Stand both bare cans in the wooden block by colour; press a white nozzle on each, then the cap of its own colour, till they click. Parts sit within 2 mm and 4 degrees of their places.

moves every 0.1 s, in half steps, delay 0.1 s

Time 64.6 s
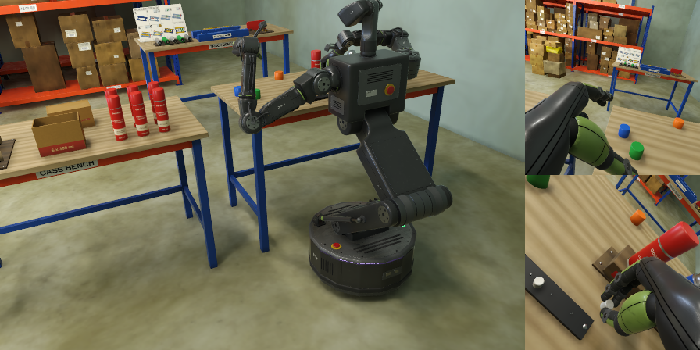C528 R574635788500600500442500582007t515534624i524555625m506555625r490540558l479540553e663597793 L479589727529556577575536445096t515512623i523394624m506394625r490460566l479461559e480643648

R546438569500514500500r500501499l500501498
R548438569500514500500
R548438571500514500500
R549442573500514500500r499501499
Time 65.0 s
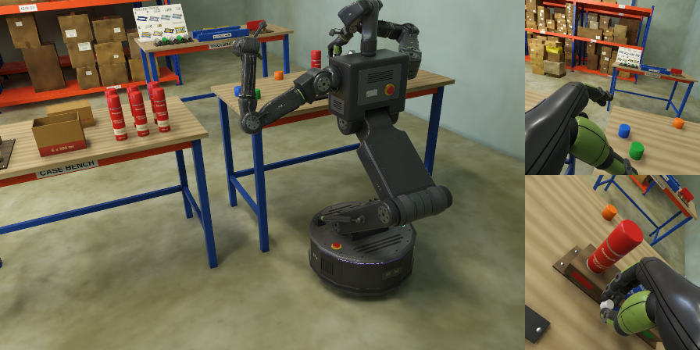C528 R585622803500600499451500587007t515534624i524555625m506555625r490541557l478541551e672593790 L479589727529556577575536445096t515512623i523394624m506394625r490460566l479461559e480643648

R551446573502514500500
R551446577502514500500
R554450578500514500500
R556458578500514500500
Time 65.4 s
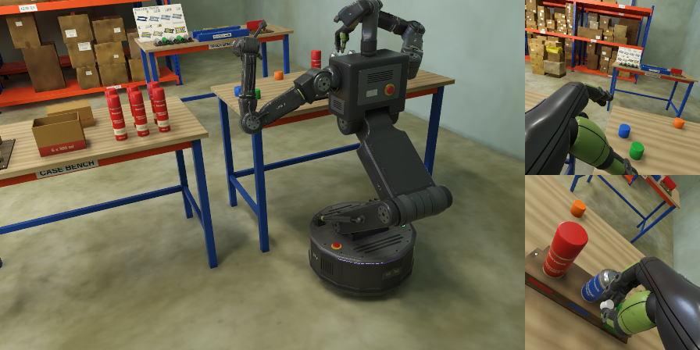C528 R595610820500600500460500592007t515534624i524555625m506555625r490542556l478541551e676591788 L479589727529556577575536445096t515512623i523394624m506394625r490460566l479461559e480643648

R558468580502512500500e515490491
R560478581502512500500
R554496570500510500500
R541522554500508500500
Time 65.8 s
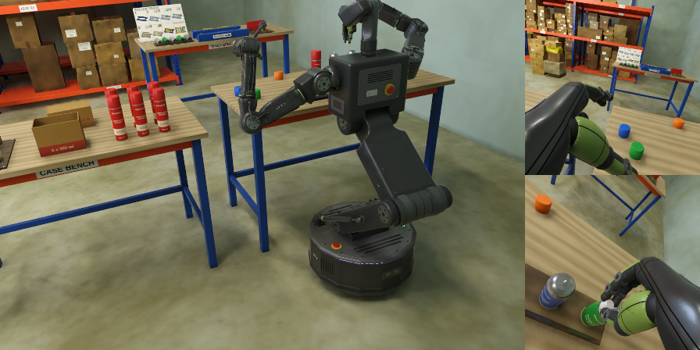C528 R607604837500600500469500595007t515534624i524555625m506555625r490542556l478541551e679590787 L479589727529556577575536445096t515512623i523394624m506394625r490460566l479461559e480643648

R526526532
R512514512
R502502502
hold
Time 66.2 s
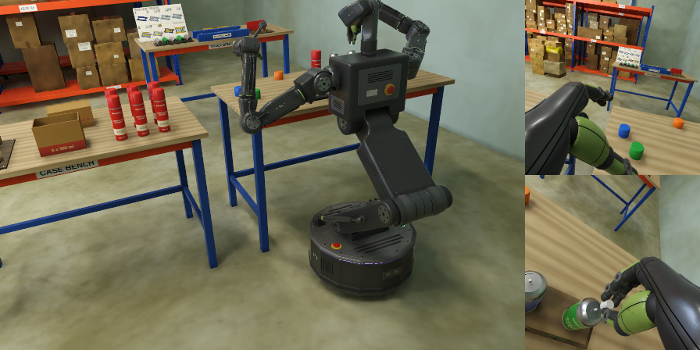C528 R612608842500600499471500596007t515534624i524555625m506555625r490542556l478541551e681593787 L479589727529556577575536445096t515512623i523394624m506394625r490460566l479461559e480643648

hold
R500512500
R500524498
R502524498
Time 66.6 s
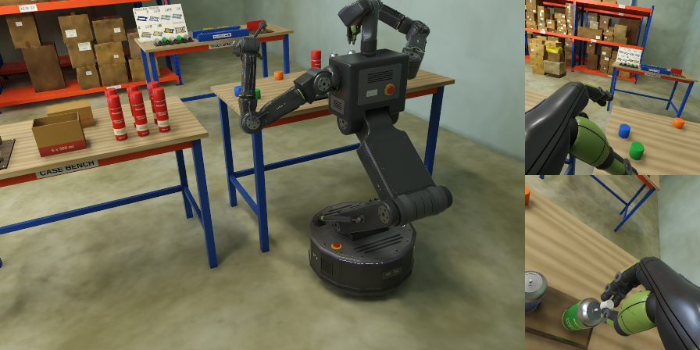C528 R612610842500600500471500596007t515534624i524555625m506555625r490542556l478541551e681594787 L479589727529556577575536445096t515512623i523394624m506394625r490460566l479461559e480643648

R502518500
R502514500
R502512500
R502510502
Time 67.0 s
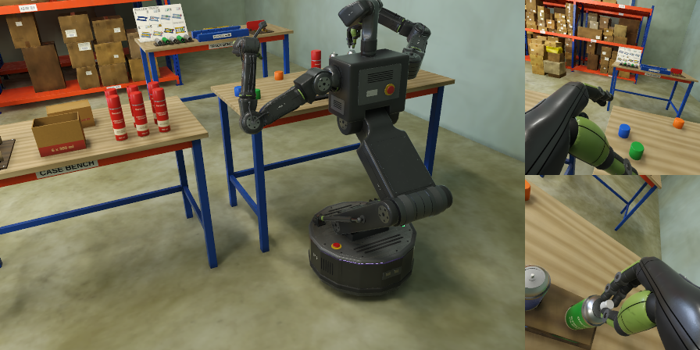C528 R612614842500600500471500596007t515534624i524555625m506555625r490542556l478541551e682596787 L479589727529556577575536445096t515512623i523394624m506394625r490460566l479461559e480643648

R502508502
hold
hold
R502510502500500502500t502519493i497490496m500491496r500501500
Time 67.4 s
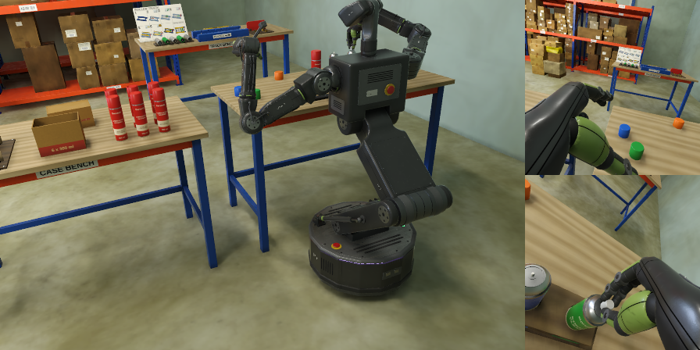C528 R612615842500600500471500596007t515533624i524555625m506555625r490542556l478541551e683596787 L479589727529556577575536445096t515512623i523394624m506394625r490460566l479461559e480643648

R502516502t502521492i497489495m500490495
R503518506489500498500t503522492
R501518508481500495500
R501518504494502499500
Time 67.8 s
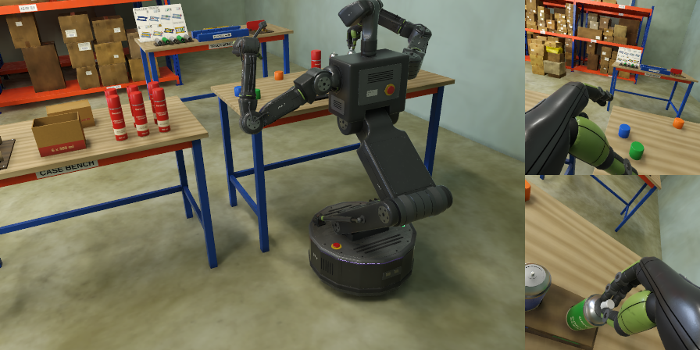C528 R612615842499600496471503596006t515534624i524554625m506555625r490543556l478541551e681596787 L479589726529556577575536445096t515512623i523394624m506394625r490460566l479461559e480643648

R502518500515502504500
R505518495523500506500e542514483
R505518495521500505500
R502518502502500500500
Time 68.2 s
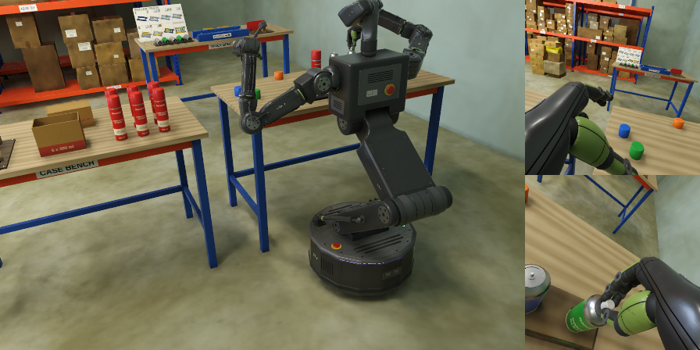C528 R612616842496600507472492596006t515534624i524554625m506555625r490543556l478541551e687598785 L479589726529556577575536445096t515512623i523394624m506394625r490460566l479461559e480643648

R501518508485500494500
R501508506483500495500
R500500502
R502498502
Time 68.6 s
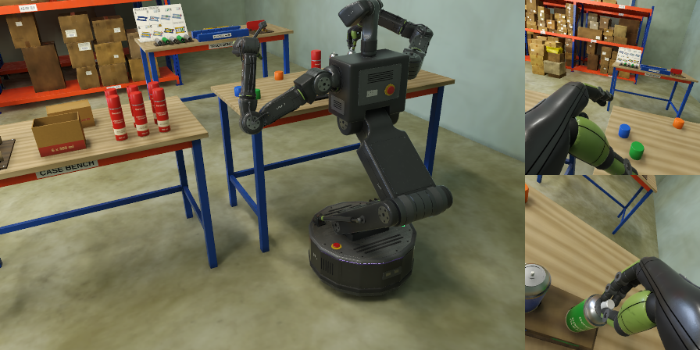C528 R612615842498600501472498596006t515534624i524554625m506555625r490543556l478541551e684596786 L479589726529556577575536445096t515512623i523394624m506394625r490460566l479461559e480643648

hold
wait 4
R502502502
hold
hold
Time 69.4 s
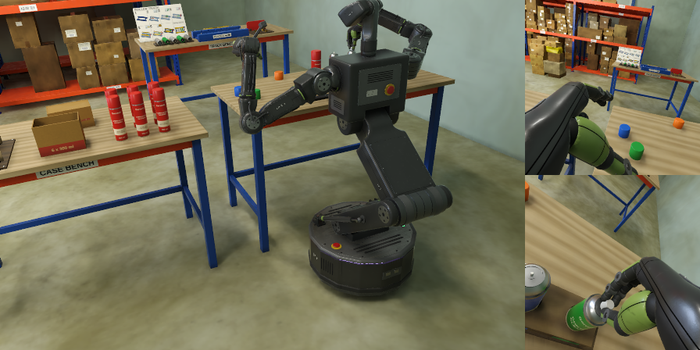C528 R612615842498600501472499596007t515534624i524555625m506555625r490543556l478541551e684596786 L479589727529556577575536445096t515512623i523394624m506394625r490460566l479461559e480643648

R502500502t503517494i498492497m499492496
Rt501506499i499497499m500497499
Rt500499500i500501500m500501500
R500498500t500497500i500503500m500503500
R500496500t500495500i500505500m500505500
R502490500t500486500i501517500m500518500r500499502l500499504
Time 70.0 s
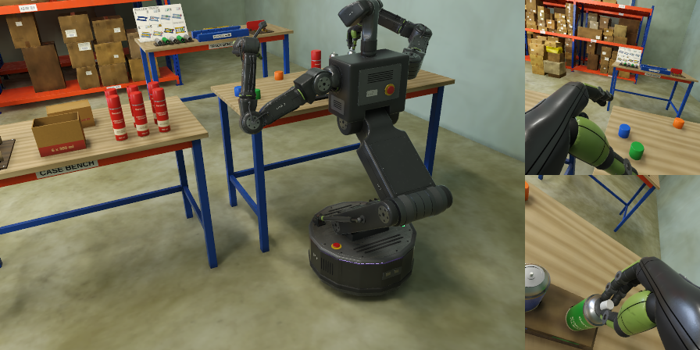C528 R612615842498600501472499596013t515530624i524558625m506558625r490543556l478541551e683596786 L479589727529556577575536445096t515512623i523394624m506394625r490460566l479461559e480643648

R502478500t500487500i500515500m500515500r500498506l500499503
R502468500t500494500m500510500r500499504l501498506
R502458500i499503500l500500503
R502454500t500502500r500498503l500500503
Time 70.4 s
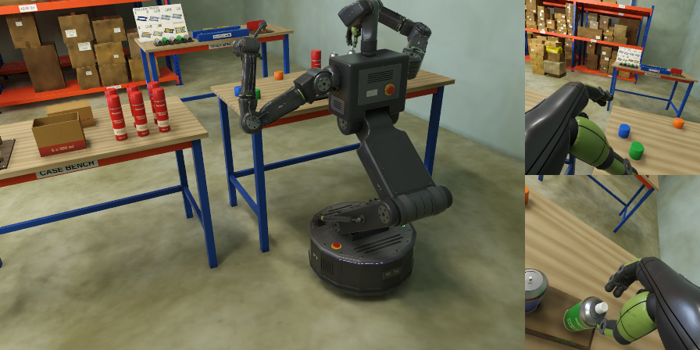C528 R612609842498600501472499596038t515520624i524572625m506572625r490541561l478540556e682594786 L479589727529556577575536445096t515512623i523394624m506394625r490460566l479461559e480643648

R500470500r500498504l500500502
R502488500t500501500
Rl501500501
Rr500501501l501500501
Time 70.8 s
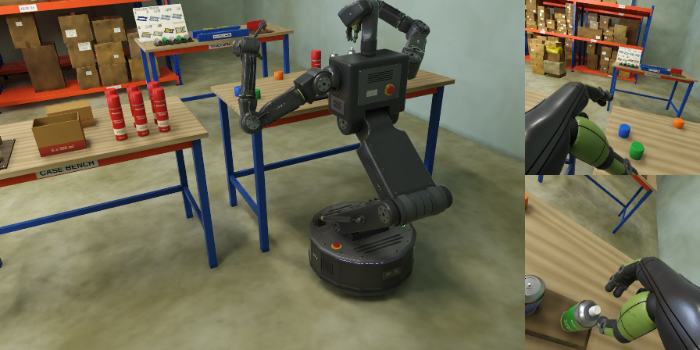C528 R612605842498600501472499596037t515521624i523572625m506572625r490539565l478540558e681592786 L479589727529556577575536445096t515512623i523394624m506394625r490460566l479461559e480643648

Rr500501501
Rt515506500i501511501m500505501r500500502
Rt541526492i502533497m500522503r500500517l500498505
Rt551547477i503555484m500556495r497526549l497506528
Rt536561461i502553477m499570480r493578547l488539545
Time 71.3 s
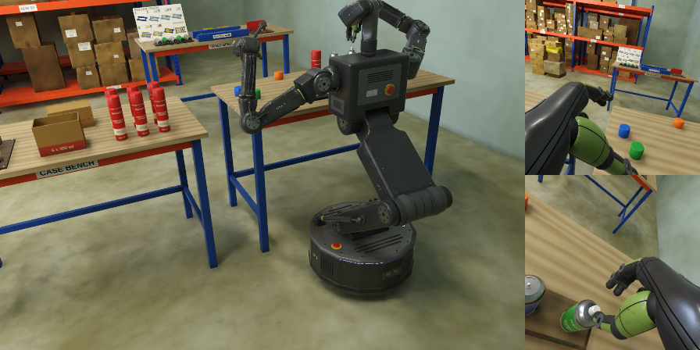C528 R612605842498600501472499596041t543534622i525594625m506586628r490538576l479538562e681592786 L479589727529556577575536445096t515512623i523394624m506394625r490460566l479461559e480643648

Rt506560456i501538476m498554475r493599517l478575526
Rt489540469i500517486r496576488l482572502
Rt485520485i500506493m499509490l495544485
Rt490506499i500503496r500510491l501513490
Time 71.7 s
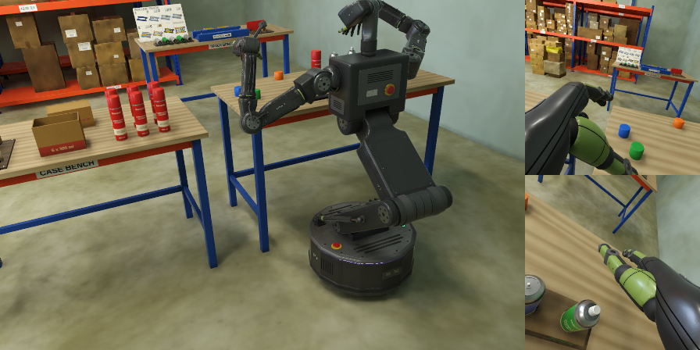C528 R612605843498600501472499596031t563600575i526641600m504650605r483636606l459611595e681592786 L479589727529556577575536445096t515512623i523394624m506394625r490460566l479461559e480643648

R500500500502498500500r500506493l501507493
R496508503508496499500l501506494
R495520507513494496500t501500500
R492532512521490494500t500501499l500502499
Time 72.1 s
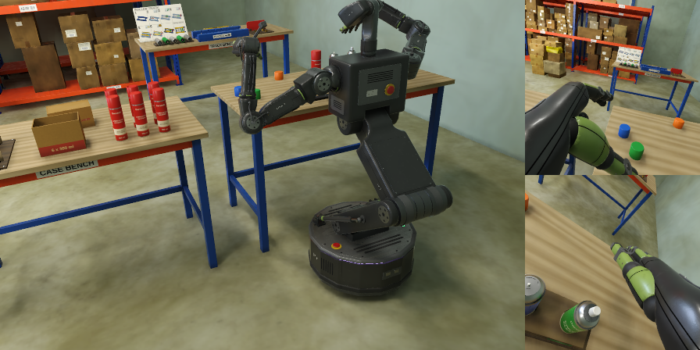C528 R611606843499600505470495595030t556603575i527643597m504653602r483644598l460622586e682593786 L479589727529556577575536445096t515512623i523394624m506394625r490460566l479461559e480643648

R490538514527486493500e523520494
R488542514529486493500
R488542514529486493500t501500500l500500499
R488544514529486493500t499500500l500501498
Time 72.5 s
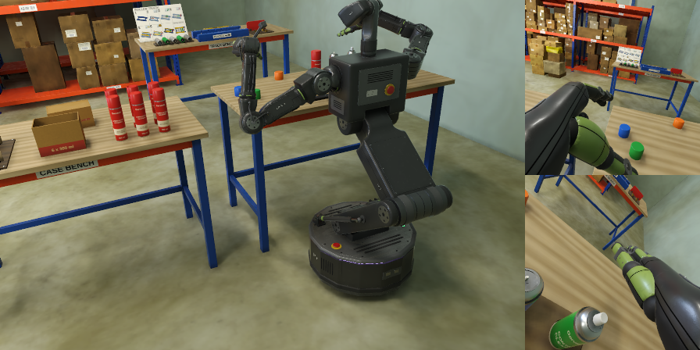C528 R609615847503597525460479589030t556604574i527643597m504653602r483644597l460623585e686598786 L479589727529556577575536445096t515512623i523394624m506394625r490460566l479461559e480643648

R488546514529486493500t500500499
R488546514527486493500t499500500l499501498
R490548514525486494500t499501500
R493548507515492495500t498501501
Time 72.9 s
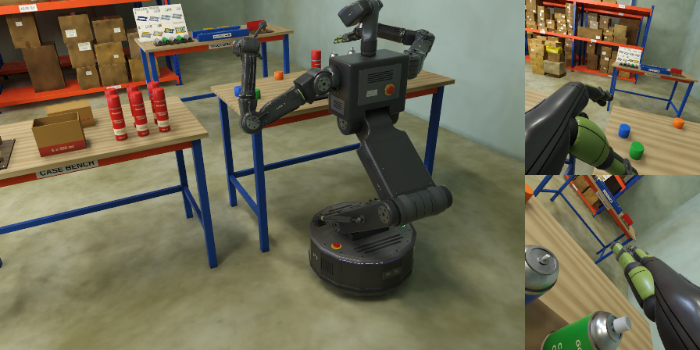C528 R606625851505589545450463578030t557603574i527643597m504653602r483644597l460622587e689605785 L479589727529556577575536445096t515512623i523394624m506394625r490460566l479461559e480643648

R498546502506496499500l500502498
R500536502502498500500t501500500
R502524502
R502514500l500502498
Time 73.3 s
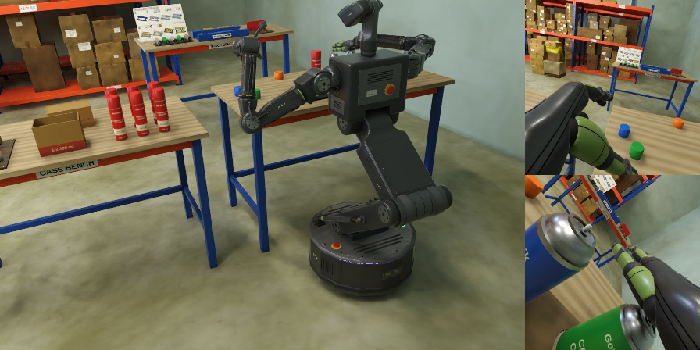C528 R606634852505587549447460575030t556604574i527643597m504653602r483644597l460623586e690609785 L479589727529556577575536445096t515512623i523394624m506394625r490460566l479461559e480643648

R502512500t499500500l500501498e500500500
R502512500t499500500e500500500
R502516500e500504500
R504524499l500501499e500510500
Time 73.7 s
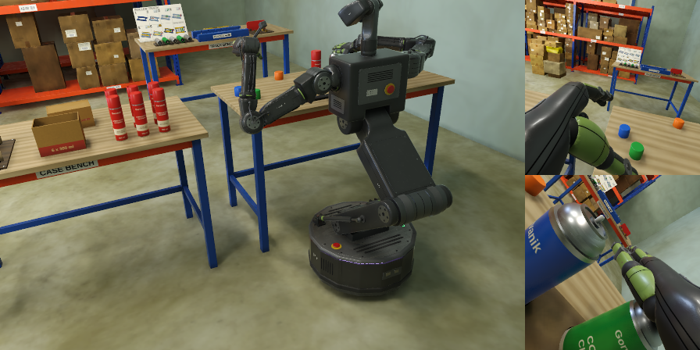C528 R605635852504587550447460574030t556604574i527643597m504653602r483644597l461622586e690609785 L479589727529556577575536445096t515512623i523394624m506394625r490460566l479461559e480643648

R504534501e506510497
R504544501l499502498
R507544503l499502498
R507548503
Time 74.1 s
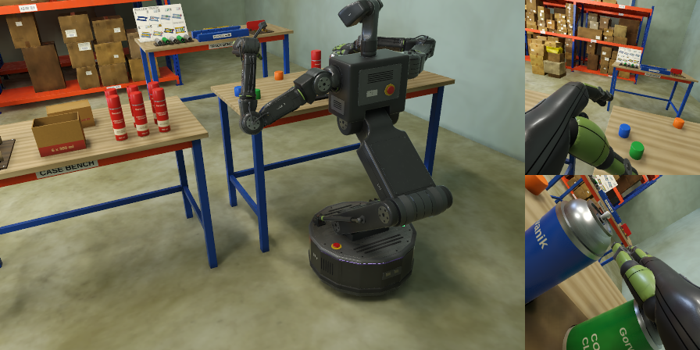C528 R606637851505587550446461574030t556604574i527643597m504653602r483644597l460623585e690609785 L479589726529556577575536445096t515512623i523394624m506394625r490460566l479461559e480643648

R505544503
R505532505l500499500
R503514506l500499501
R501490504
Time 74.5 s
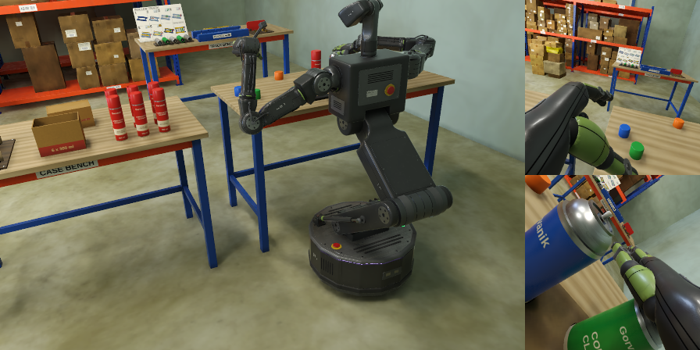C528 R606637851506588548446463575030t556604574i527643597m504653602r483644597l460623584e689609785 L479589726529556577575536445096t515512623i523394624m506394625r490460566l479461559e480643648

R501464504
R504432497499502504500
R507414491488500504500
R512420488478500504500e495454497
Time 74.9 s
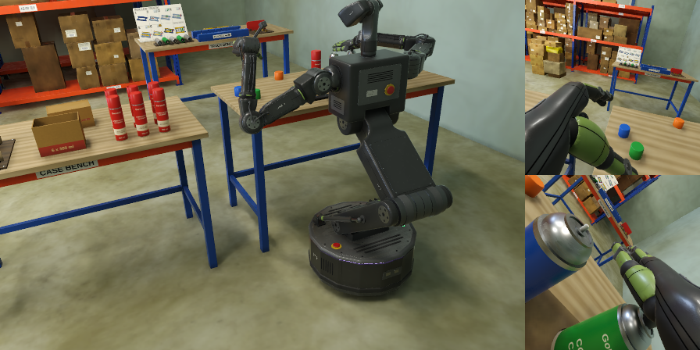C528 R606627851505589546447463576030t556604574i527643597m504653602r483644597l460623585e689604785 L479589727529556577575536445096t515512623i523394624m506394625r490460566l479461559e480643648

R516436485470500503500e493458497
R517444483466500504500
R517446483464500504500
R518446485466500504500
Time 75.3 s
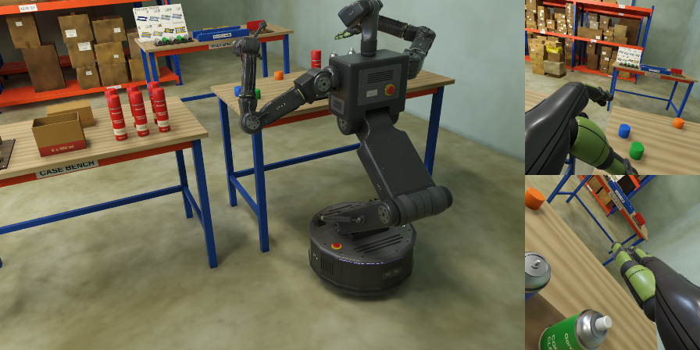C528 R609614847502597525448480583030t556604574i527643597m504653602r483644597l460623585e686597785 L479589727529556577575536445096t515512623i523394624m506394625r490460566l479461559e480643648

R518450485468500503500
R514458486472500503500
R510468488480500501500
R505482495490500500500
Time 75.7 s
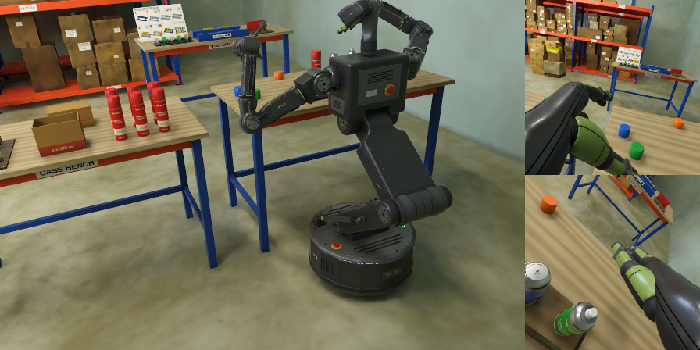C528 R612604843500600503448498585030t556604574i527643597m504653602r483644597l460623585e682592786 L479589727529556577575536445096t515512623i523394624m506394625r490460566l479461559e480643648

R504494499496500501500
R502500500
hold
hold
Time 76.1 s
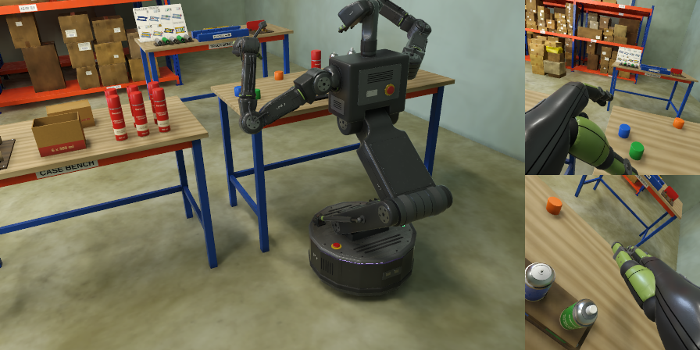C528 R612603842500600500448500585030t556604574i527643597m504653602r483644597l460623585e682591786 L479589727529556577575536445096t515512623i523394624m506394625r490460566l479461559e480643648

Rt510492505i500495506m500498503r500499502
Rt522468521i499486515m501487512r500480516l501492508
Rt514438538i498471523m502472519r504427519l506460520
Rt480414545i498470520m502460519r507401485l515425502
Rt442413530i498476513m501470512r506423455l517427469
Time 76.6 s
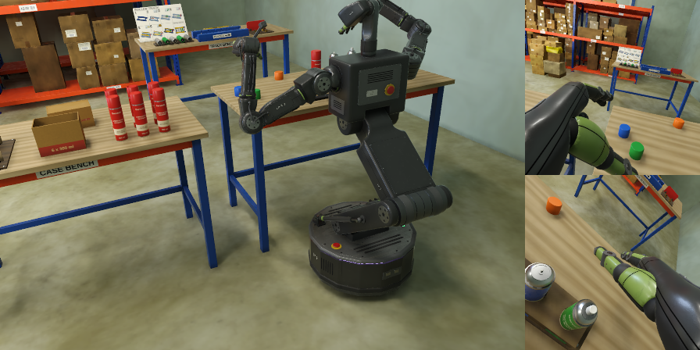C528 R612603842500600500448500585050t576562602i525622616m506633618r485596620l464599601e682591786 L479589727529556577575536445096t515512623i523394624m506394625r490460566l479461559e480643648

Rt445441512m500481504r504466453l506456458
Rt466469499m500492501l506489470
Rt487489497r500499493l504500493
R499498496t495506500i500497500m500493500r500500496l502501496
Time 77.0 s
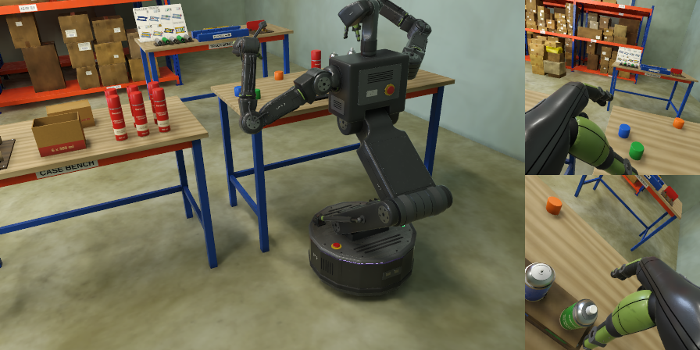C528 R612603842500600500448500585096t518490624i523602626m506607625r490540570l477538562e682591786 L479589727529556577575536445096t515512623i523394624m506394625r490460566l479461559e480643648

R486502476t498511501i500491500m500487500l501501498
R469504450t499515501m500487500r500500498
R456512428t500513500m500487500e502494498
R445520416t500512500i501494499m500488500e498492498
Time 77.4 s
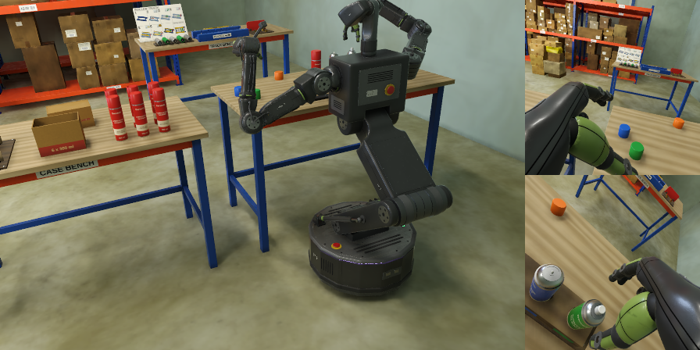C528 R608604835500600500448500585077t515502625i523592626m506594625r490540567l478539560e682591785 L479589727529556577575536445096t515512623i523394624m506394625r490460566l479461559e480643648

R441526414t500511500i501491499m500488500
R439528415t500506500i500490500m500494500
R440532417t500504500i500495500m500495500
R438534419t500502500i500495500m500496500
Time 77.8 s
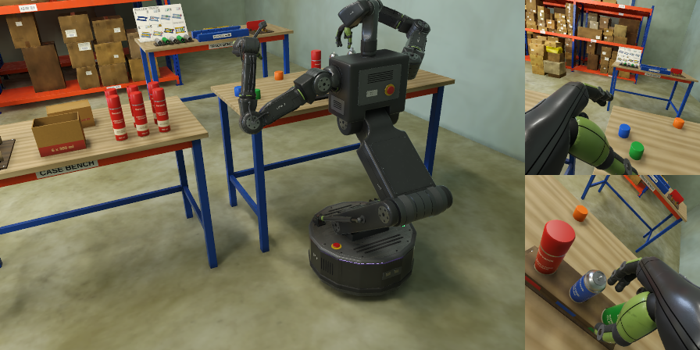C528 R594610816500600500448500585054t515513624i524583625m506582625r490540566l478539560e678590787 L479589727529556577575536445096t515512623i523394624m506394625r490460566l479461559e480643648

R434536422t500502500i500499500m500498500r500500499
R433536424t501510499i499494499m500495499r500500498l501500498e441486514
R433536426t500503500i500498500m500498500r500500499l501500500e435484511
R431536426t501511498i500493499m500494499r500501498l500500498e427486510
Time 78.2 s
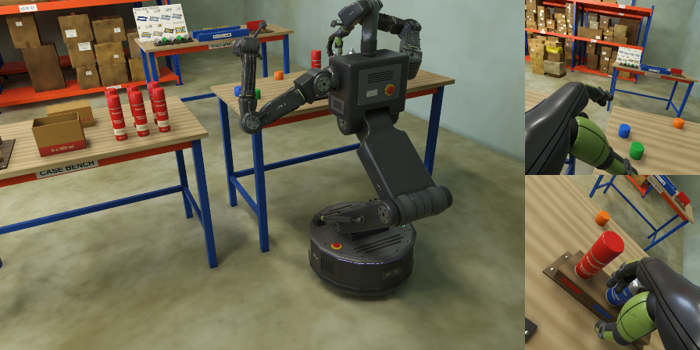C528 R580618799500600500448500585044t515519624i523578625m506577625r490540565l479539559e665587790 L479589727529556577575536445096t515512623i523394624m506394625r490460566l479461559e480643648

R431540428t499495500i500501500m500502500r500500501l500500501
R431542428
R434546432m500504501
R436552434m500501501
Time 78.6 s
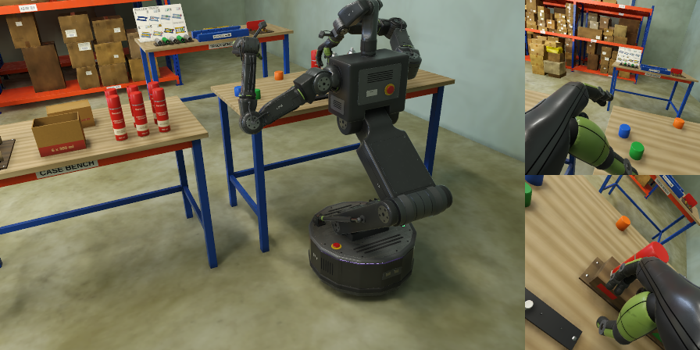C528 R564627784500600500448500585046t515517624i523578625m506578625r490540566l479539559e647586791 L479589727529556577575536445096t515512623i523394624m506394625r490460566l479461559e480643648

R441562439
R449570450e424520492
R466572465e444524495
R483564481
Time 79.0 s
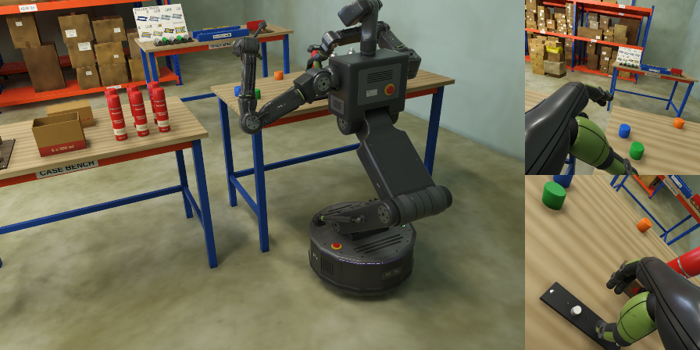C528 R552641771500600500448500585048t515515624i523578625m506578625r490540566l479539560e631591790 L479589727529556577575536445096t515512623i523394624m506394625r490460566l479461559e480642648

R495538493
hold
R502498500
hold
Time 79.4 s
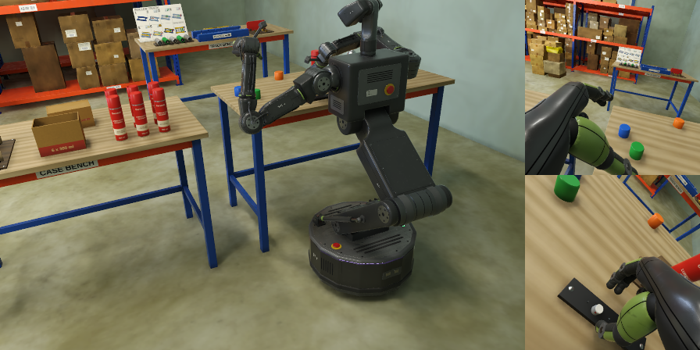C528 R550648770500600500448500585048t515515624i523578625m506578625r490540566l479539560e629594791 L479589727529556577575536445096t515512623i523394624m506394625r490460566l479461559e480642648

hold
hold
R502496502
hold
hold
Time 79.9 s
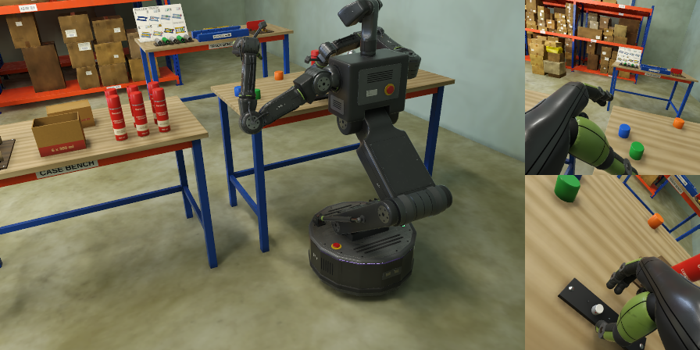C528 R550648770500600500448500585048t515515624i523578625m506578625r490540566l479539560e629593790 L479589727529556577575536445096t515512623i523394624m506394625r490460566l479461559e480643648

hold
R502522502t500505501i500496501m500495500
R504542501
R504542499t500505500i500496500m500495500
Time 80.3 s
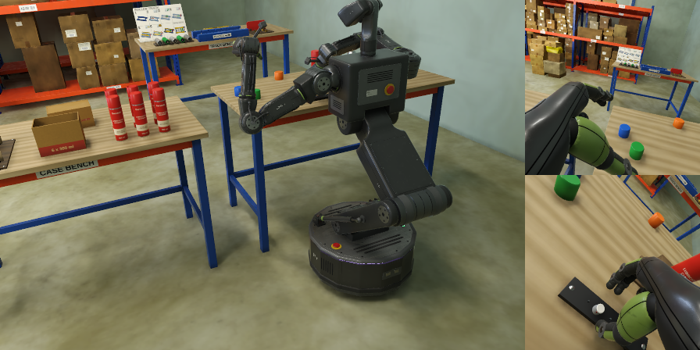C528 R550652770500600500448500585042t515518625i523576626m506575625r490540566l479539560e628596791 L479589727529556577575536445096t515512623i523394624m506394625r490460566l479461559e480643648

R502526500t500505500i500494500m500495500
R502512500t500505500i500494500m500495500
Rt500504500i500495500m500495500
Rt500505500i500494500m500495500
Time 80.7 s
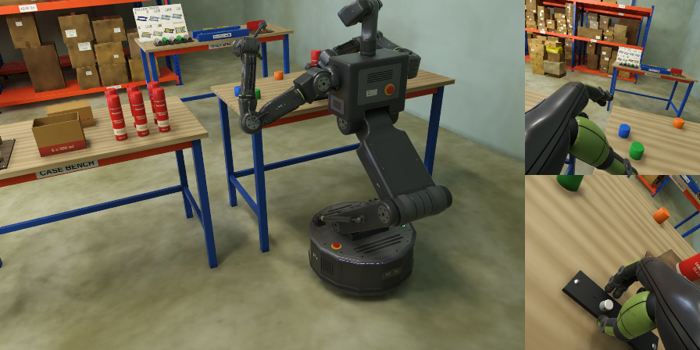C528 R551656770500600500448500585030t515524625i523569626m506569625r490540566l479539560e628598791 L479589727529556577575536445096t515512623i523394624m506394625r490460566l479461559e480643648

Rt500505500i500494500m500495500
Rt500505500i500494500m500495500
Rt500505500i500494500m500495500
Rt500505500i500494500m500495500
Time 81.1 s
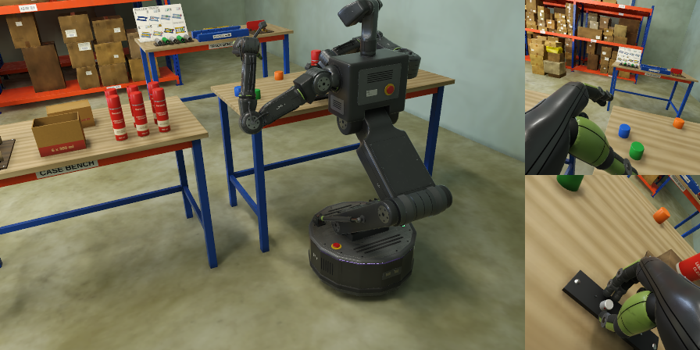C528 R551656770500600500448500585018t515529625i523562626m506563626r490540566l479539560e628598791 L479589727529556577575536445096t515512623i523394624m506394625r490460566l479461559e480643648

Rt500505500i500494500m500495500
Rt500506500i500494500m500494500
Rt500501500i500497500m500494500
Ri500499499m500494499
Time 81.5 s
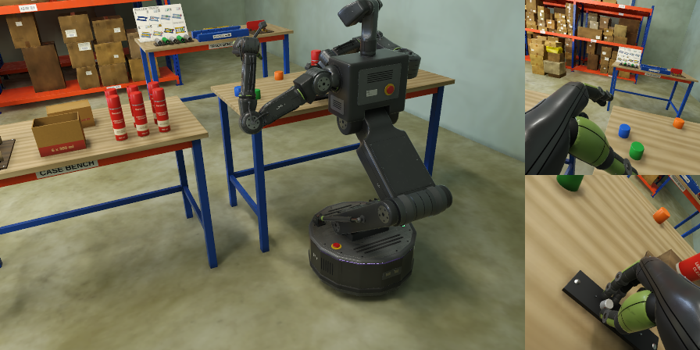C528 R551656770500600500448500585010t515533625i524557627m506557626r490540566l479539560e628598791 L479589727529556577575536445096t515512623i523394624m506394625r490460566l479461559e480643648

Rt501508497i499495498m500498498
Rt501515496i499493498m500498498r500500497l500500497
Rt501515496m500498498l501500497
R504484501t501514496i499492498m500495498r500500497
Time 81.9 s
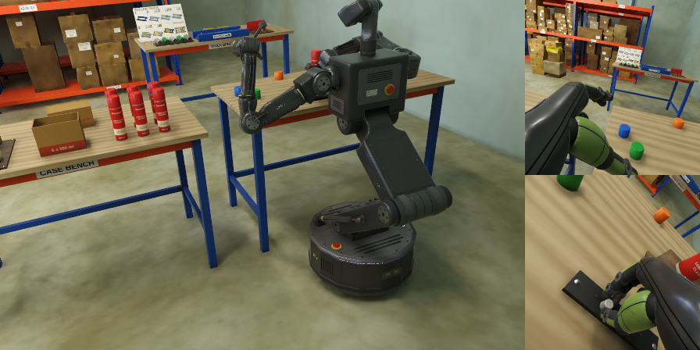C528 R551656770500600500448500585008t514535625i524557626m506557626r490540564l479539557e628598791 L479589727529556577575536445096t515512623i523394624m506394625r490460566l479461559e480643648

R507458507t502513496i498492497m500494497r500500497l501501498
R519436519500504500500i498491496l501500498e526462498
R535424537500508500500r500500497l500500498e547456500
R545420551500510500500t503513496r500500497l500500498
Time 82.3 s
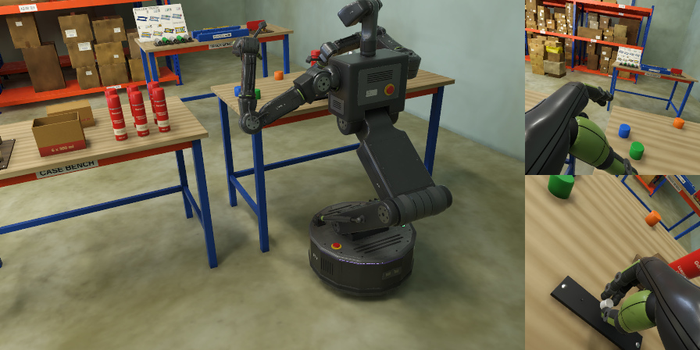C528 R554644774500600500450500587007t514535625i525556626m507556625r490540561l479540555e634592791 L479589727529556577575536445096t515512623i523394624m506394625r490460566l479461559e480643648

R548424559500510500500l500500498
R547428563500510500500t503514495r500501497l500501498
R546428567500512500500m499494497l500501498
R544430570500512500500t503515495i497491497
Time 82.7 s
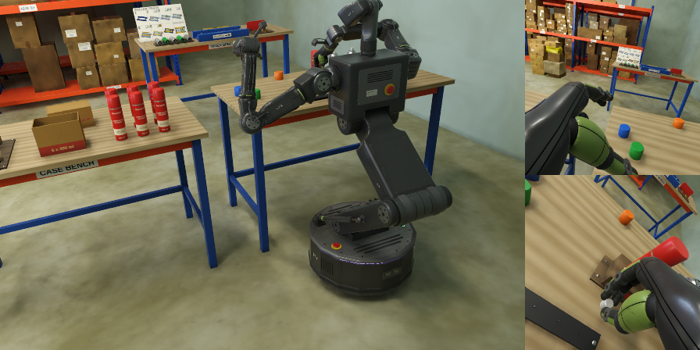C528 R564628788500600500458500591007t514535624i525556626m506556625r490540558l478540552e648586791 L479589727529556577575536445096t515512623i523394624m506394625r490460566l479461559e480643648

R542432570500512500500r500501499l500501499
R543434574500512500500l500501499e541480489
R543440576500512500500i498489496r500501499e535482490
R542446580500512500500t503516495r499501499e529488493
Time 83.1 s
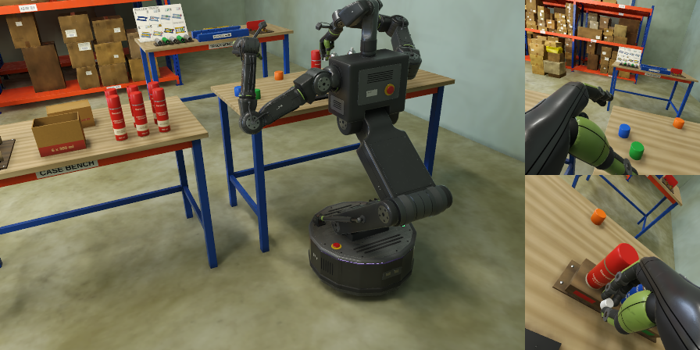C528 R573614803500600499466500594007t515535624i524557626m506556625r490541557l478542551e658583789 L479589727529556577575536445096t515512623i523394624m506394625r490460566l479461559e480643648

R542450584500512500500r499502499
R545460588502512500500t504516495i497489496m500494498
R546468592502510500500
R540486583500508500500t504517494m500493497
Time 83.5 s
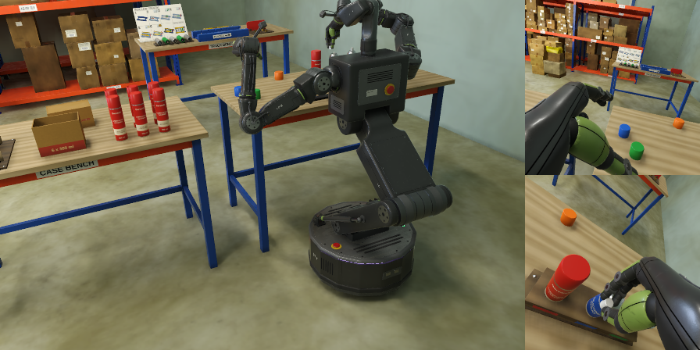C528 R583605822500600499474500596006t515536624i525557626m506556625r490543556l478542551e662582789 L479589727529556577575536445096t515512623i523394624m506394625r490460566l479461559e480643648

R531512564500506500500i496488496
R519520539502504500500i496488495
R509510517
hold
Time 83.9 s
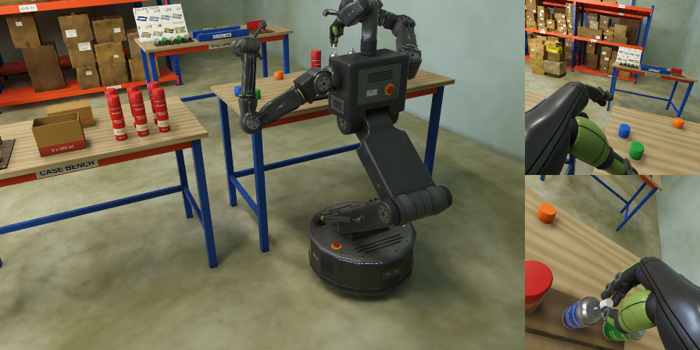C528 R587608832500600500477500597006t515535624i524557626m506556625r490543556l478542551e664585789 L479589727529556577575536445096t515512623i523394624m506394625r490460566l479461559e480643648

hold
hold
hold
hold
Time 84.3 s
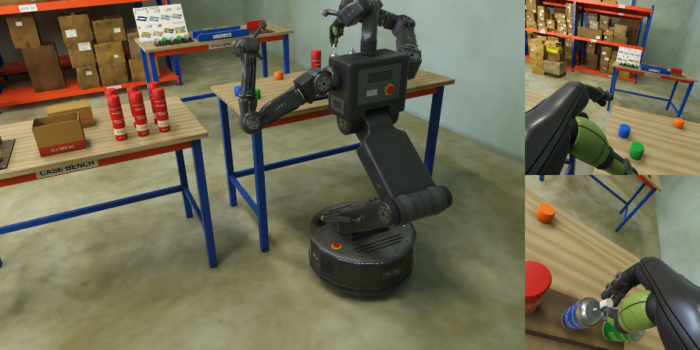C528 R587608832500600500477500597006t516535624i524557626m506555625r490543556l478542551e664585789 L479589727529556577575536445096t515512623i523394624m506394625r490460566l479461559e480643648

R502500498
hold
hold
hold
